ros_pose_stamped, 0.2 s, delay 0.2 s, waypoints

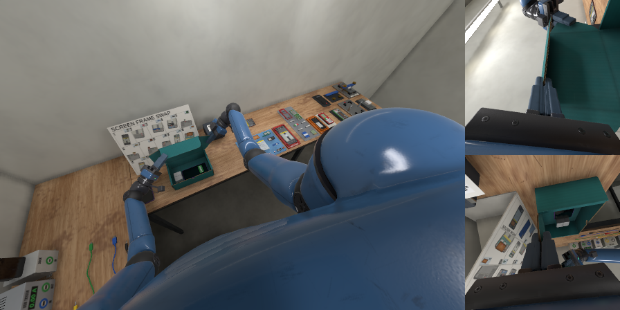R 641 -193 144, 6 70 -71, -100 8 0, 7. L 615 47 195, 48 -86 20, 34 -3 -94, 2. Base. Camera 91 -35 835, 48 -28 -83, -50 -87 0
right_pose: {position: {x: 0.6412, y: -0.1935, z: 0.1441}, orientation: {x: -0.627, y: 0.679, z: 0.258, w: 0.280}}
right_gripper: {position: 0.0066}
left_pose: {position: {x: 0.6152, y: 0.0469, z: 0.1955}, orientation: {x: -0.070, y: 0.628, z: -0.715, w: 0.299}}
left_gripper: {position: 0.0024}
base: {forward: 0.0000, left: 0.0000, turn_left: 0.000}

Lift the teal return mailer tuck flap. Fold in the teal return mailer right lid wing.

right_pose: {position: {x: 0.6414, y: -0.1932, z: 0.1436}, orientation: {x: -0.629, y: 0.677, z: 0.259, w: 0.280}}
right_gripper: {position: 0.0047}
left_pose: {position: {x: 0.6176, y: 0.0458, z: 0.1893}, orientation: {x: -0.024, y: 0.606, z: -0.720, w: 0.339}}
left_gripper: {position: 0.0030}
